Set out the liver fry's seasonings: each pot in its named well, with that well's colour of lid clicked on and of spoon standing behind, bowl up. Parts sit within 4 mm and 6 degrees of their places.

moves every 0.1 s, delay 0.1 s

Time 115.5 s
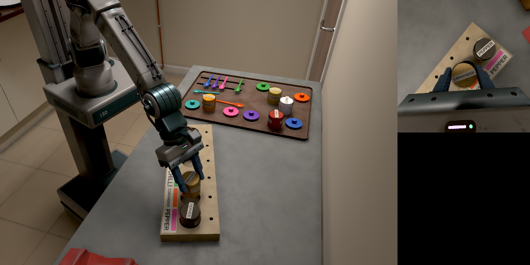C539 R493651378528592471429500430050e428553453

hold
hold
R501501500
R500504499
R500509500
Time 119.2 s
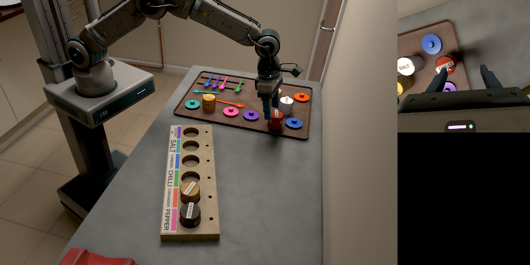C539 R563648458518598490452499412069e471567484

R515512518
R505508505
hold
R500500500
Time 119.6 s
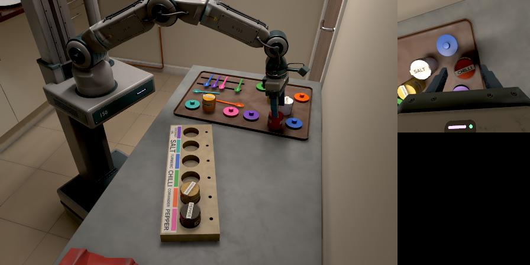C539 R567652463518598490453500412069e474571486

hold
R500501500
R500507500
R500513499
R500517499
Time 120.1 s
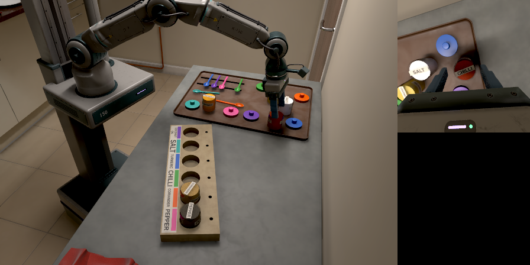C539 R567654462518598490453500412069e474572486

R500517500
R499514500
R499509500
R500504499
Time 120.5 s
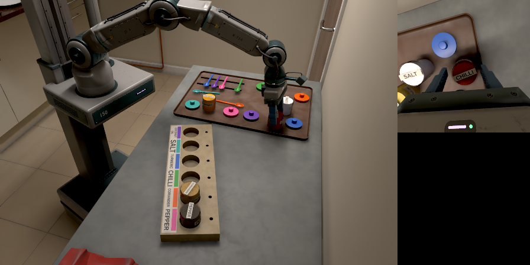C539 R567660462518598490453500412069e475574486

hold
R500500500
R500499500500500500460
R500499500500500500460
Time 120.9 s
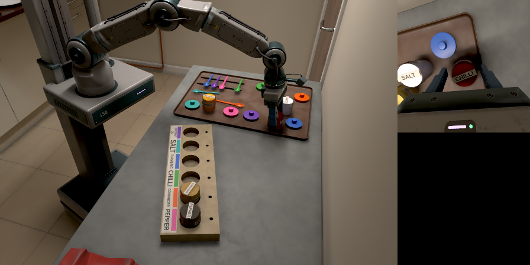C539 R567660462518598490453500412061e475574486

R500500500500500500460
R500500500500500500490
R500500500500500500490
R500500500500500500490
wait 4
R499490499
R496481496
R483472485e483478489
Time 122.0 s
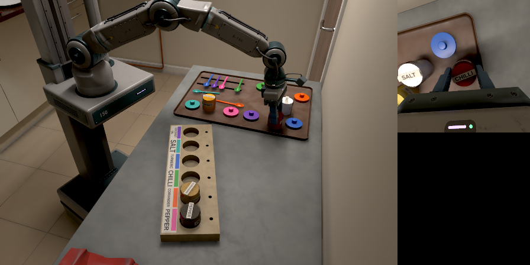C539 R567658462518598490453500412050e474572486

R468473472501501500500
R456478459
R451486455500502500500
R449494453500502501500
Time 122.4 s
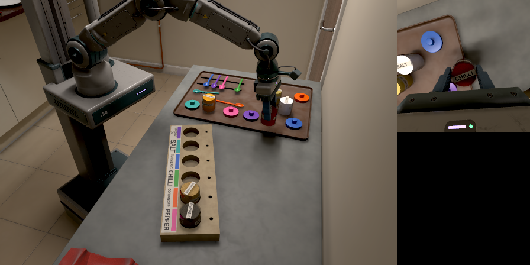C539 R554649450518598490452500412050e462560478

R448497453500503501500
R448499452
R448499453500503500500
R448499453500503500500
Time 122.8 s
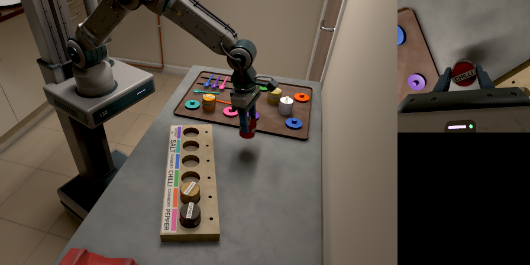C539 R533648431518598490449500414050e449552470

R448499453500503500500
R448500453500502500500
R449501453500502500500
R450502454
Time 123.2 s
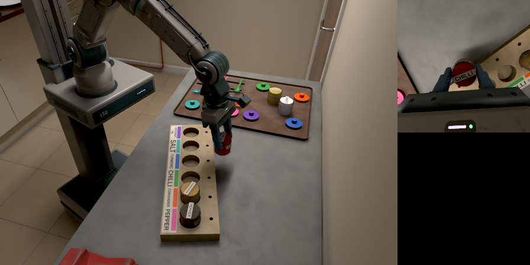C539 R511648412517598489446500416050e437549463

R454504457500502500500
R464506468
R477507480
R490504491
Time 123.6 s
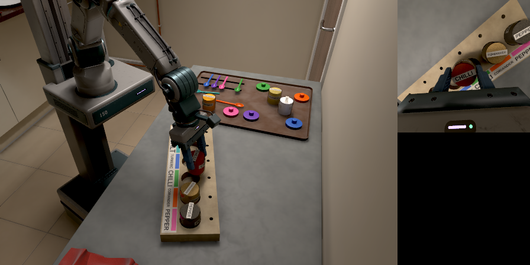C539 R494650396517598489444500417050e429550456

hold
hold
hold
hold
